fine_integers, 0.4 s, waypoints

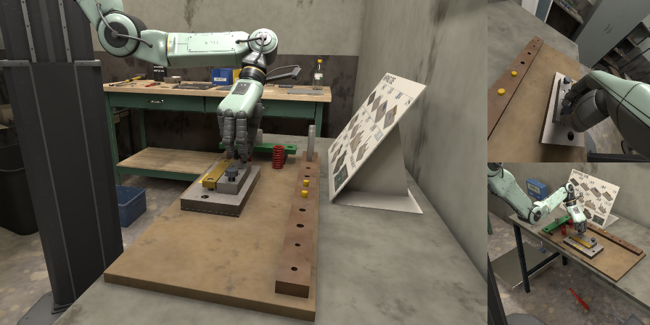R 410 406 99, 1 1 -100, 58 -82 0, 17, tips 19 36 149, 31 73 150, 8 72 150, -13 51 67. Base. Camera 1065 107 321, -86 39 -33, 41 91 2
41027,40574,9931,-29912,-9498,-193,1682,1885,3648,14910,3095,7267,14969,754,7214,15023,-1344,5092,6727,0,0,0

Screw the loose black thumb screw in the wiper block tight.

41209,40492,9931,-28194,-13948,-24,1916,1891,3542,14912,3091,7386,14980,755,7319,15030,-1341,5048,6793,16,-1,-1
